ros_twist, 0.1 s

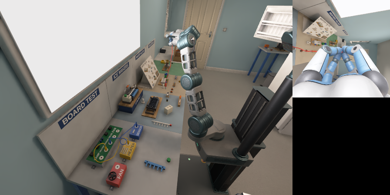R 405 -374 608, 34 -88 -32, -67 -47 58, 4, tips 0 -10 157, 14 0 159, 0 13 160, -11 0 158. Base. Camera 482 713 824, 8 -82 -57, -99 -11 2

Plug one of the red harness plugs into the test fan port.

twist: {linear: {x: 0.002, y: 0.156, z: -0.009}, angular: {x: 0.22, y: -0.14, z: 0.18}}
gripper: {position: 0.000}
thumb: {thumb_x: 0.000, thumb_y: 0.000, thumb_z: 0.000}
index: {index_x: 0.000, index_y: 0.000, index_z: 0.000}
middle: {middle_x: 0.000, middle_y: 0.000, middle_z: 0.000}
ring: {ring_x: 0.000, ring_y: 0.000, ring_z: 0.000}
cmd_vel: {linear: {x: 0.000, y: 0.000}, angular: {z: 0.00}}
